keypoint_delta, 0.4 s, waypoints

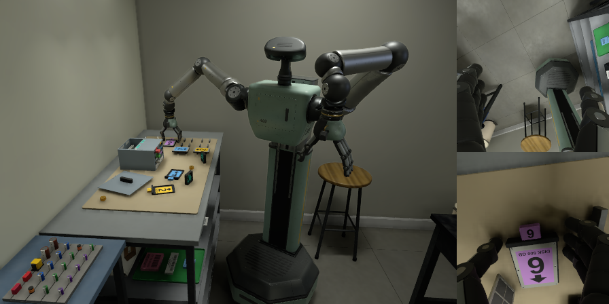R -365 693 1864, 2 100 0, 100 -2 -9, 84, tips 0 -52 145, 23 50 146, 0 50 147, -23 50 147. L 308 387 851, 0 100 0, -84 0 55, 126, tips 0 76 145, 23 -74 147, 0 -74 147, -23 -74 147. Base. Camera 718, 1 39 92, 100 -2 0

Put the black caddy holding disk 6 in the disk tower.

R500500500511501498489501500t500509500i500492500m500494500r500494500 L500500500 B500500500
